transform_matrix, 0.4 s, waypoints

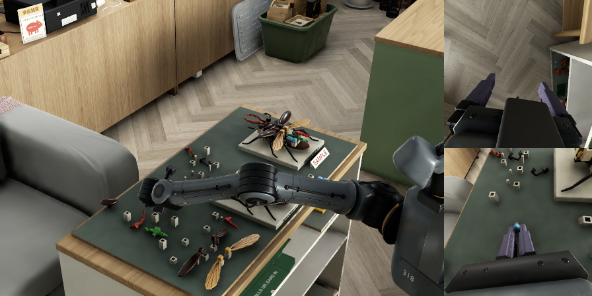R 374 -780 885, -53 -46 -71, -65 76 -1, 11. L 462 -37 707, 0 0 -100, 0 -100 0, 94. Base. Camera 1135 634 2110, -47 -70 -54, -84 55 2
right matrix: -0.542 -0.648 -0.535 0.374 -0.457 0.762 -0.460 -0.780 0.705 -0.005 -0.709 0.885; gripper: 0.011
left matrix: 1.000 0.000 0.000 0.462 0.000 -1.000 0.000 -0.037 0.000 0.000 -1.000 0.707; gripper: 0.094
base: 0.000 0.000 0.000

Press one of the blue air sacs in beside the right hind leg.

right matrix: -0.542 -0.648 -0.535 0.374 -0.456 0.762 -0.460 -0.780 0.706 -0.006 -0.709 0.899; gripper: 0.000
left matrix: 1.000 0.000 0.000 0.462 0.000 -1.000 0.001 -0.037 0.000 -0.001 -1.000 0.707
